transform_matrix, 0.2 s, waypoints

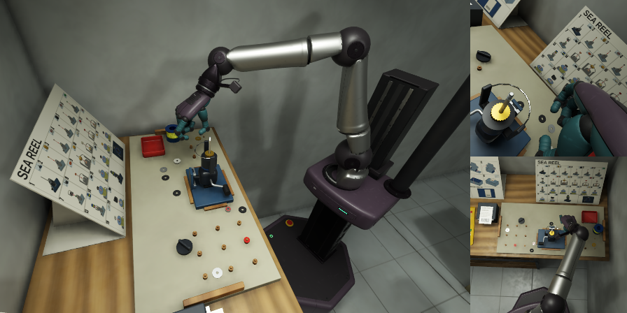R 505 -299 1038, 1 9 -100, 100 2 1, 22, tips 16 21 107, 17 72 107, 6 44 73, -10 40 65, -21 39 59. Base. Camera 809 232 1484, -52 -57 -64, -79 61 9
matrix: -0.021 1.000 0.006 0.505 0.996 0.020 0.088 -0.299 0.088 0.008 -0.996 1.038; gripper: 0.022; thumb: 0.016 0.021 0.107; index: 0.017 0.072 0.107; middle: 0.006 0.044 0.073; ring: -0.010 0.040 0.065; little: -0.021 0.039 0.059
base: 0.000 0.000 0.000

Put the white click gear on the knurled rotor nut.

matrix: -0.288 0.957 -0.027 0.518 0.952 0.289 0.103 -0.348 0.107 0.004 -0.994 0.988; gripper: 0.016; thumb: 0.017 0.027 0.105; index: 0.018 0.065 0.105; middle: 0.007 0.043 0.071; ring: -0.010 0.041 0.064; little: -0.021 0.039 0.057
